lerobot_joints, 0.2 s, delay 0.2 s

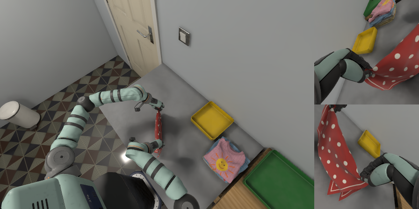R joints 92 18 -77 103 93 -127 156, 442 71 147, 2 0 -100, 98 -19 2, 0, tips 11 37 103, 17 43 105, 3 43 104. L joints 61 65 -48 89 104 -65 7, 584 248 148, 1 -1 -100, -73 68 -2, 0, tips 11 -38 102, 17 -46 105, 3 -45 104. Torso joints 242. Base. Camera 394 -127 983, 22 43 -88, 78 -61 -11
{"right_j1.pos": 91.6, "right_j2.pos": 18.4, "right_j3.pos": -77.4, "right_j4.pos": 102.6, "right_j5.pos": 93.0, "right_j6.pos": -126.6, "right_j7.pos": 155.5, "right_grip.pos": 0, "right_thumb_x.pos": 11.3, "right_thumb_y.pos": 37.1, "right_thumb_z.pos": 102.9, "right_index_x.pos": 17.1, "right_index_y.pos": 43.2, "right_index_z.pos": 104.8, "right_middle_x.pos": 2.8, "right_middle_y.pos": 43.2, "right_middle_z.pos": 104.2, "left_j1.pos": 61.1, "left_j2.pos": 64.5, "left_j3.pos": -47.9, "left_j4.pos": 89.0, "left_j5.pos": 104.1, "left_j6.pos": -64.9, "left_j7.pos": 7.4, "left_grip.pos": 0, "left_thumb_x.pos": 11.2, "left_thumb_y.pos": -37.9, "left_thumb_z.pos": 101.9, "left_index_x.pos": 16.6, "left_index_y.pos": -46.2, "left_index_z.pos": 104.9, "left_middle_x.pos": 2.7, "left_middle_y.pos": -45.4, "left_middle_z.pos": 103.7, "t1.pos": 242.1, "forward.pos": 0.0, "left.pos": 0.0, "turn_left.pos": 0.0}

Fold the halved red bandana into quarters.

{"right_j1.pos": 88.8, "right_j2.pos": 19.7, "right_j3.pos": -77.2, "right_j4.pos": 101.0, "right_j5.pos": 89.7, "right_j6.pos": -125.1, "right_j7.pos": 153.1, "right_grip.pos": 0, "right_thumb_x.pos": 16.3, "right_thumb_y.pos": 60.0, "right_thumb_z.pos": 90.9, "right_index_x.pos": 16.5, "right_index_y.pos": 26.2, "right_index_z.pos": 95.8, "right_middle_x.pos": 3.6, "right_middle_y.pos": 36.0, "right_middle_z.pos": 100.9, "left_j1.pos": 62.6, "left_j2.pos": 60.0, "left_j3.pos": -49.3, "left_j4.pos": 84.2, "left_j5.pos": 102.1, "left_j6.pos": -64.8, "left_j7.pos": 6.8, "left_grip.pos": 0, "left_thumb_x.pos": 15.4, "left_thumb_y.pos": -57.0, "left_thumb_z.pos": 91.5, "left_index_x.pos": 16.9, "left_index_y.pos": -29.2, "left_index_z.pos": 96.5, "left_middle_x.pos": 3.7, "left_middle_y.pos": -38.7, "left_middle_z.pos": 100.6, "t1.pos": 242.8, "forward.pos": 0.0, "left.pos": 0.0, "turn_left.pos": 0.0}
